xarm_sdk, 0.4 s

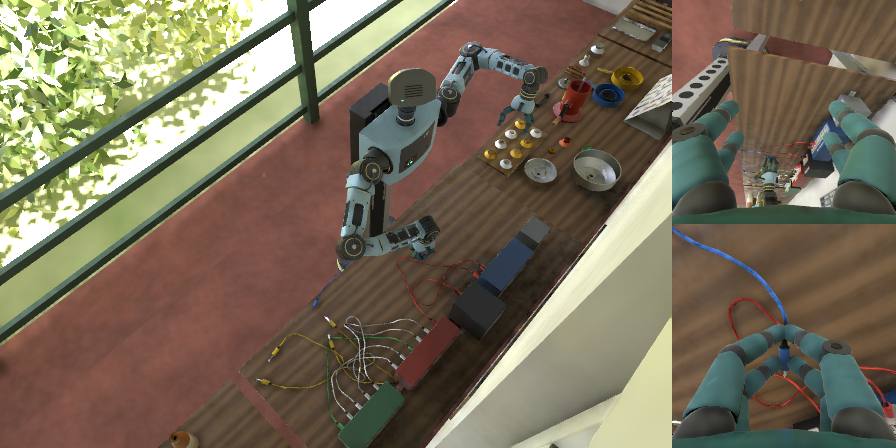R 322 -180 884, -6 3 -100, 47 88 -1, 0, tips 19 -5 131, 19 6 132, -19 11 130, -19 -10 130. L 298 409 1136, 4 -26 -96, 98 17 -1, 88, tips 19 52 131, 19 -52 131, -19 -52 131, -19 52 131. Base. Camera 774 -1025 2594, -40 35 -85, 72 70 -5
right.set_servo_cartesian([322.3, -179.7, 883.7, -179.7, -3.7, 151.6])
right.set_gripper_position(0)
right.move_thumb(18.8, -4.6, 131.0)
right.move_index(18.6, 5.7, 131.9)
right.move_middle(-18.6, 11.2, 130.4)
right.move_ring(-18.6, -9.8, 130.2)
left.set_servo_cartesian([297.8, 409.3, 1135.8, -179.6, 15.5, 100.2])
left.set_gripper_position(670)
left.move_thumb(19.0, 52.1, 131.5)
left.move_index(18.6, -52.1, 131.2)
left.move_middle(-18.6, -52.0, 131.0)
left.move_ring(-18.6, 52.4, 131.4)
base.move(0.0, 0.0, 0.0)

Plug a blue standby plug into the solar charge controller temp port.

right.set_servo_cartesian([393.5, -64.9, 881.1, -180.1, -3.6, 172.3])
right.set_gripper_position(2)
right.move_thumb(18.7, 14.2, 120.4)
right.move_index(18.6, -22.8, 113.2)
right.move_middle(-18.6, -14.5, 115.6)
right.move_ring(-18.6, 15.0, 116.2)
left.set_servo_cartesian([297.7, 409.9, 1135.6, -179.7, 15.5, 100.2])
left.set_gripper_position(673)
left.move_thumb(18.9, 52.6, 131.7)
left.move_index(18.6, -52.0, 131.9)
left.move_middle(-18.6, -51.7, 131.3)
left.move_ring(-18.6, 53.2, 131.3)
base.move(0.0, 0.1, 0.0)
